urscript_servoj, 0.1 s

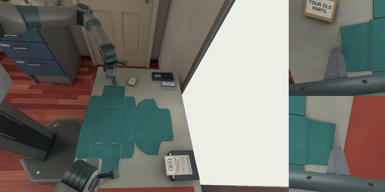R joints 89 50 -108 115 80 -75 67, 530 -278 31, 0 -3 -100, 0 -100 3, 0. L joints 68 52 -83 115 72 -88 63, 529 283 14, 1 3 -100, 1 -100 -3, 0. Torso joints 713. Base. Camera 667 -285 713, 7 55 -83, 100 -2 8
servoj([1.5545, 0.8777, -1.8885, 2.0078, 1.3986, -1.3068, 1.1632]) # right
rq_move(255) # right
servoj([1.1954, 0.9080, -1.4525, 2.0002, 1.2642, -1.5294, 1.0963]) # left
rq_move(255) # left
set_torso([0.713])
set_base([0.000, 0.000, 0.0000])

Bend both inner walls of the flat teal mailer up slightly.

servoj([1.5281, 0.8639, -1.9118, 1.9925, 1.3612, -1.2774, 1.1735]) # right
servoj([1.1916, 0.8974, -1.4559, 1.9968, 1.2565, -1.5295, 1.1044]) # left
set_torso([0.712])
set_base([0.000, 0.000, 0.0001])
